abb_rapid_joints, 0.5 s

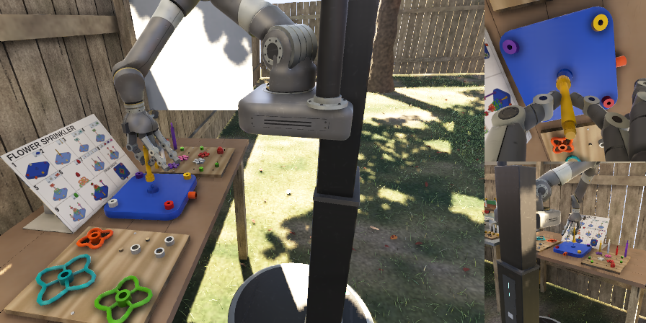R joints 30 55 49 114 -75 52 -131, 538 85 143, -2 0 -100, -100 9 2, 9, tips 0 -17 175, 30 107 171, 0 15 177, -30 107 171. Torso joints 917. Base. Camera -104 833 559, 32 -84 -43, -94 -33 -5
MoveAbsJ [30.3,54.7,49.4,113.6,-75.3,51.9,-131.5], vmax, fine, tool0;
g_MoveTo 8.6;
Set_thumb [0.0,-16.6,174.6];
Set_index [30.3,107.4,170.7];
Set_middle [0.0,15.3,177.4];
Set_ring [-30.3,107.3,170.8];
Set_torso [916.5];
Set_base [0.0,0.0,0.0];

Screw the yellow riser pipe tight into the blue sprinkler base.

MoveAbsJ [29.5,55.7,48.7,113.1,-76.0,51.5,-132.3], vmax, fine, tool0;
g_MoveTo 0.0;
Set_thumb [0.0,9.4,161.6];
Set_index [30.3,107.6,170.6];
Set_middle [0.0,-26.3,151.8];
Set_ring [-30.3,107.6,170.6];
